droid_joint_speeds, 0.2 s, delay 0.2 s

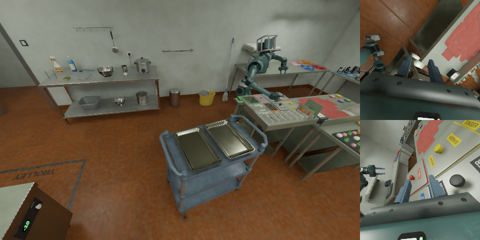R joints 29 76 -48 89 -24 54 -55, 465 -315 1003, 37 87 -33, 58 -49 -65, 47. L joints 60 85 -53 138 79 -80 -48, 367 297 1073, 36 -7 -93, 91 -18 37, 42. Torso joints 468. Base. Camera 424 -2271 1882, -46 61 -64, 78 62 3

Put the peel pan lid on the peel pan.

[0.13, -0.06, -0.08, -0.08, 0.20, -0.56, 0.94, 0.58, 0.00, 0.01, 0.00, 0.00, 0.00, 0.00, 0.00, 0.62, 0.000, 0.000, 0.000, 0.00]
